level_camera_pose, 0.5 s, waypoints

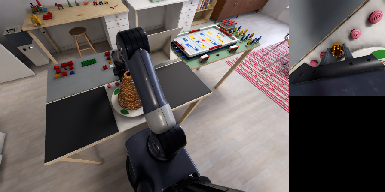R -159 665 579, 0 100 0, 100 0 2, 38. Base. Camera 694, 0 84 54, 100 0 0
R460666395500600500600500502038 B500500500

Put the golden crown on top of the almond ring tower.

R460666395500600500600500502033
